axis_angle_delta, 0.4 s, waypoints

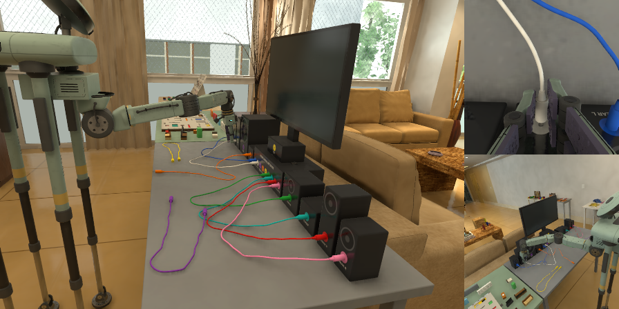R 842 374 56, 17 1 -99, -3 100 0, 12. Base. Camera 472 -1157 487, 23 92 -32, 97 -23 4

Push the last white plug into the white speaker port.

position: 1.6 0.0 0.0; rotation: -0.12 -0.98 -0.15 0.2; gripper: 0.0
base: 0.0 0.0 0.0
